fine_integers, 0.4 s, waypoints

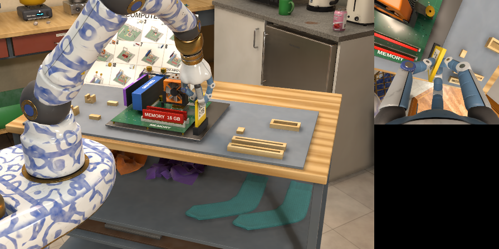R 499 -93 112, 31 7 -95, 24 -97 1, 1, tips 0 -10 145, 7 6 144, -2 6 145. Base. Camera -476 -910 638, 67 60 -43, 66 -75 -2
49862,-9299,11225,-30438,-3755,-5022,109,0,-987,14462,672,588,14385,-245,638,14475,0,0,0

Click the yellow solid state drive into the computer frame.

49833,-9140,11299,-30458,-3768,-4870,2189,0,694,13474,-1351,-724,12889,1727,-772,12790,1,1,2
